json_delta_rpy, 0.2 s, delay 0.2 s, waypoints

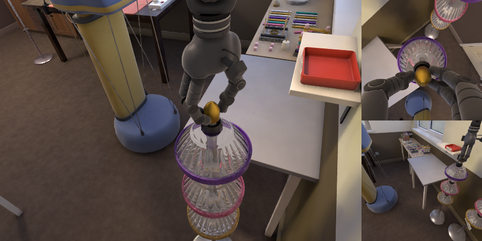R 919 -633 1144, 0 0 -100, -57 -82 0, 27, tips 0 -25 176, 15 24 178, -15 24 178. Base. Camera 1082 -972 1500, -42 56 -71, 85 51 -10

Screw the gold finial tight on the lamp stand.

{"arm": {"position": {"x": -0.4, "y": -0.2, "z": -0.5}, "rotation": {"roll": 0.1, "pitch": 0.0, "yaw": -48.6}, "grip": 0.08, "thumb": {"thumb_x": 0.0, "thumb_y": 9.9, "thumb_z": -3.0}, "index": {"index_x": 0.0, "index_y": -8.5, "index_z": -2.0}, "middle": {"middle_x": 0.0, "middle_y": -7.5, "middle_z": -2.0}}}
